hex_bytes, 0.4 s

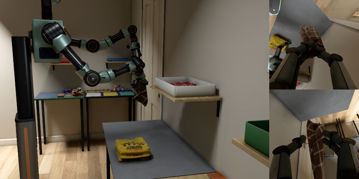R 38 287 1692, 6 75 66, -100 0 9, 40, tips 0 -29 145, 12 28 146, -12 28 146. L 26 111 1850, 20 98 2, 66 -14 74, 0, tips 0 4 145, 12 -6 148, -12 -4 147. Base. Camera 1413, 0 18 98, 100 -1 0

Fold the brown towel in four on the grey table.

800800800800800800ADA800800800800800800800800800800800800800800800FFF800800800800800800800800800800800800
